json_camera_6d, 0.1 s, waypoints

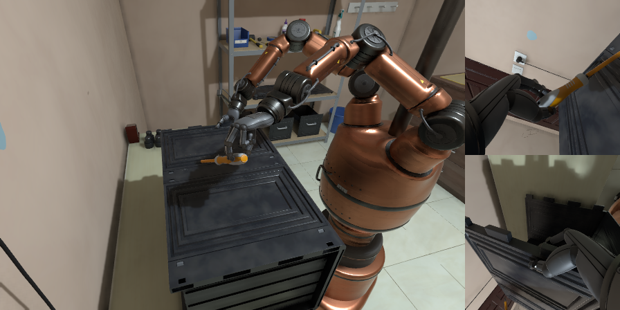R -56 -93 958, -50 50 -71, -3 81 59, 13, tips 13 21 104, 17 47 105, 4 47 105, -11 46 102. L 11 3 570, -24 96 12, 78 12 62, 23, tips 12 -20 104, 19 -55 105, 6 -56 105, -8 -36 47. Camera 788, 1 -81 -59
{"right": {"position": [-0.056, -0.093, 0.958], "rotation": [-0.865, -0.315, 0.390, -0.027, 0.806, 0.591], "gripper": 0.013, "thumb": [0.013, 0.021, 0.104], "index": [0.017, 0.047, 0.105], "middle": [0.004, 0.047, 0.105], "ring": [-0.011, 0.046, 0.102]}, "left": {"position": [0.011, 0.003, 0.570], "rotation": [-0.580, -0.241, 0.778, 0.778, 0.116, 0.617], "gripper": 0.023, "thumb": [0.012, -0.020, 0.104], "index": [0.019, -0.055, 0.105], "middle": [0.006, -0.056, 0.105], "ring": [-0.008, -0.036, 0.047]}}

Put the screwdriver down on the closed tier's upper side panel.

{"right": {"position": [-0.057, -0.093, 0.963], "rotation": [-0.862, -0.302, 0.408, -0.005, 0.809, 0.588], "gripper": 0.000, "thumb": [0.020, 0.066, 0.077], "index": [0.016, 0.024, 0.092], "middle": [0.004, 0.036, 0.100], "ring": [-0.009, 0.037, 0.098]}, "left": {"position": [0.062, 0.031, 0.598], "rotation": [-0.770, -0.375, 0.517, 0.609, -0.187, 0.771], "gripper": 0.009, "thumb": [0.014, -0.046, 0.096], "index": [0.018, -0.043, 0.101], "middle": [0.005, -0.043, 0.099], "ring": [-0.008, -0.037, 0.047]}}
